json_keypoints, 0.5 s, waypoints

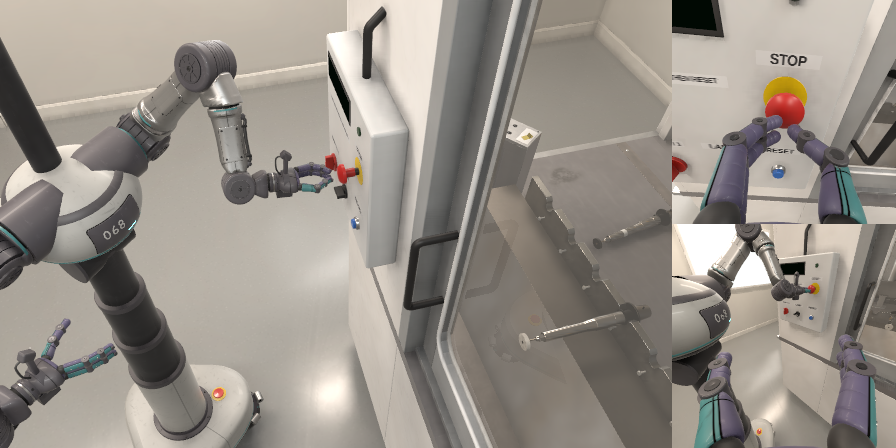R 277 -205 1281, 1 99 -10, 100 0 6, 83, tips 0 -50 96, 8 49 97, -8 49 97. L 392 294 1255, 70 71 -12, 71 -70 0, 4, tips 0 8 96, 8 -7 97, -8 -7 97. Camera 832 -377 2036, -35 56 -75, 86 52 -2
{"right": {"points": [275.7, -324.4, 1293.1, 225.2, -204.8, 1278.2, 328.2, -205.1, 1284.1], "thumb": [0.0, -49.8, 96.1], "index": [7.6, 49.0, 96.9], "middle": [-7.6, 49.0, 96.9]}, "left": {"points": [308.2, 208.7, 1268.8, 400.5, 285.0, 1254.6, 383.2, 302.0, 1254.7], "thumb": [0.0, 8.5, 95.7], "index": [7.6, -6.9, 96.5], "middle": [-7.6, -7.1, 97.0]}}

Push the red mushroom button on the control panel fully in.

{"right": {"points": [275.4, -323.8, 1293.8, 225.1, -204.4, 1277.8, 328.0, -204.6, 1285.1]}, "left": {"points": [324.8, 225.6, 1269.5, 417.3, 301.7, 1255.4, 400.0, 318.9, 1255.5], "index": [7.6, -6.8, 96.7], "middle": [-7.6, -7.4, 97.1]}}
